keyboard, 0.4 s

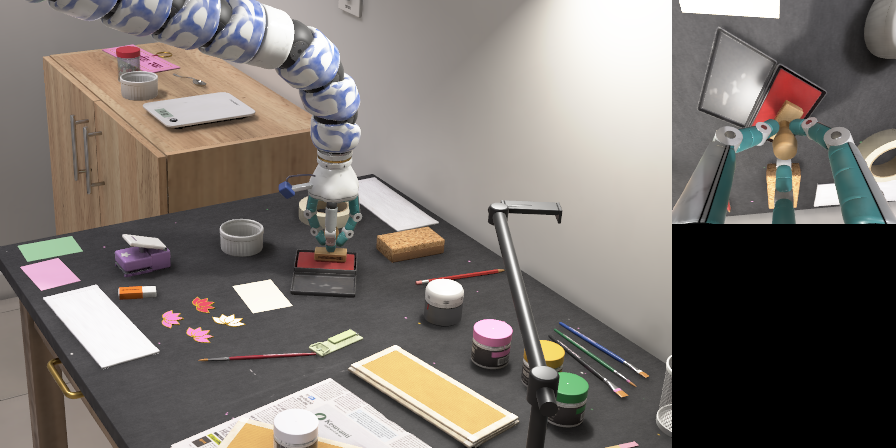R 22 856 1775, 0 100 5, 6 -5 100, 14, tips 0 -15 147, 14 8 147, -13 7 147. Camera 910, 1 42 91, 100 -4 0

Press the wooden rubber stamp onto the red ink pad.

> x14 thumb 0 12 -3 index -14 -8 -5 middle 14 -9 -5
